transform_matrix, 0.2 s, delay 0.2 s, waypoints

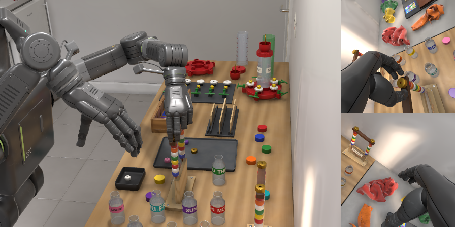R 437 -303 432, 0 0 -100, 100 0 0, 96, tips 15 -12 123, 21 106 124, 4 106 125, -13 107 122, -28 104 102. L 488 67 247, 0 0 -100, -25 97 0, 30, tips 15 -24 125, 24 -69 125, 6 -69 125, -10 -41 62, -22 -40 56. Base. Camera 745 -1080 914, -20 87 -46, 98 20 -5
right matrix: 0.000 1.000 -0.001 0.437 1.000 0.000 -0.001 -0.303 -0.001 -0.001 -1.000 0.432; gripper: 0.096; thumb: 0.015 -0.012 0.123; index: 0.021 0.106 0.124; middle: 0.004 0.106 0.125; ring: -0.013 0.107 0.122; little: -0.028 0.104 0.102
left matrix: -0.967 -0.253 -0.001 0.488 -0.253 0.967 0.001 0.067 0.000 0.001 -1.000 0.247; gripper: 0.030; thumb: 0.015 -0.024 0.125; index: 0.024 -0.069 0.125; middle: 0.006 -0.069 0.125; ring: -0.010 -0.041 0.062; little: -0.022 -0.040 0.056
base: 0.000 0.000 0.000

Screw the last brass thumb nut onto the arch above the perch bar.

right matrix: 0.000 1.000 -0.001 0.436 1.000 0.000 -0.001 -0.303 -0.001 -0.001 -1.000 0.432
left matrix: -0.965 -0.261 0.000 0.514 -0.261 0.965 0.003 0.095 -0.001 0.003 -1.000 0.267; thumb: 0.015 -0.025 0.124; index: 0.024 -0.068 0.125; middle: 0.007 -0.069 0.125; ring: -0.010 -0.041 0.064; little: -0.022 -0.040 0.058
